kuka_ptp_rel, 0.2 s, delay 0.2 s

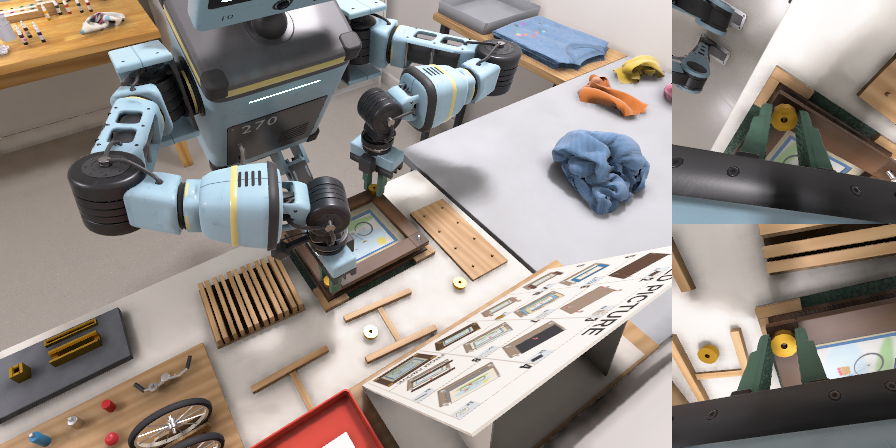R joints 131 26 -103 95 98 -80 157, 528 -101 55, 0 1 -100, -100 -1 0, 24. L joints 122 37 -91 132 90 -90 -155, 359 120 57, 0 1 -100, 94 34 0, 26. Torso joints 340. Base. Camera 903 -303 706, -57 33 -75, 52 86 -1

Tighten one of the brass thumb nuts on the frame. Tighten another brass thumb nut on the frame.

R: PTP_REL {A1 -0.87, A2 0.06, A3 1.12, A4 -0.19, A5 -0.68, A6 -0.82, A7 -23.56}
R: GRIP(38.2)
L: PTP_REL {A1 -0.34, A2 0.05, A3 0.38, A4 -0.11, A5 -0.06, A6 -0.24, A7 23.84}
L: GRIP(37.6)
